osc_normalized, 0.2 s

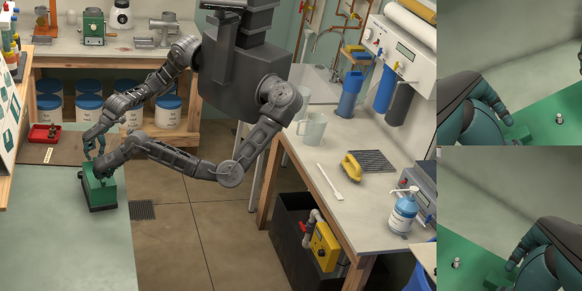R 438 -321 149, 10 21 -97, 94 -35 2, 13, tips 15 28 124, 16 66 125, 7 45 63, -10 43 57. L 492 -187 155, -10 -23 -97, -90 44 -1, 11, tips 15 -29 124, 15 -66 125, 7 -45 63, -11 -42 56. Base. Camera 1422 1078 1342, -66 -52 -54, -68 73 12

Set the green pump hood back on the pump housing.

[0.009, -0.136, 0.030, -0.112, -0.001, 0.449, 0.44, 0.000, 0.009, 0.000, 0.005, -0.007, 0.005, 0.000, 0.000, 0.033, 0.000, -0.010, 0.024, 0.009, 0.225, 0.076, 0.042, -0.032, 0.000, 0.65, 0.000, -0.011, 0.000, 0.000, 0.008, 0.000, -0.006, -0.003, 0.030, 0.006, -0.003, 0.011, 0.000, 0.000, 0.000]
